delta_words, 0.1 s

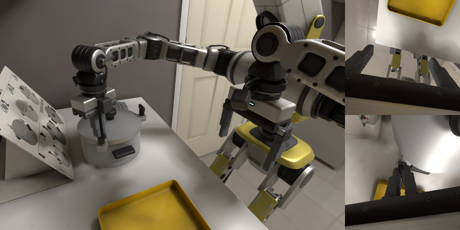R -191 332 470, 0 100 0, 46 0 89, 9. L 172 247 326, 0 100 0, -53 0 85, 110. Base. Camera 501, 4 49 87, 100 -7 0

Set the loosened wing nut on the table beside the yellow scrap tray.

R up 2 tipaway 0 close 9 B500500500
